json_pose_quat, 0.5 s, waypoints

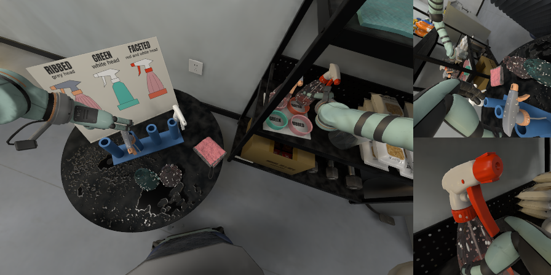R 691 -580 198, 86 10 -50, 11 -99 0, 57, tips 15 6 105, 18 75 106, 3 78 106. L 579 159 246, 31 -6 -95, 16 99 -1, 54, tips 13 -6 104, 17 -73 105, 3 -73 105. Base. Head -12 34. Camera 334 -19 637, 41 -17 -90, -17 -98 10
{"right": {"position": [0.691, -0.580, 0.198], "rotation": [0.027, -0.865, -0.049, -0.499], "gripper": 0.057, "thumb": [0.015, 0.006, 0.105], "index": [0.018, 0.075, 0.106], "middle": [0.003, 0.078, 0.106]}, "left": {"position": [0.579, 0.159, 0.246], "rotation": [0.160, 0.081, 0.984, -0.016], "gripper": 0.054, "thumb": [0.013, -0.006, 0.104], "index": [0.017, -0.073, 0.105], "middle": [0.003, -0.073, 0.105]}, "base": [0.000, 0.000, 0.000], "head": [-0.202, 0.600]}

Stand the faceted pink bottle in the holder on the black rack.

{"right": {"position": [0.685, -0.584, 0.162], "rotation": [0.042, -0.873, -0.040, -0.484], "gripper": 0.044, "thumb": [0.015, 0.017, 0.105], "index": [0.018, 0.068, 0.106], "middle": [0.003, 0.074, 0.106]}, "left": {"position": [0.579, 0.160, 0.246], "gripper": 0.055}}
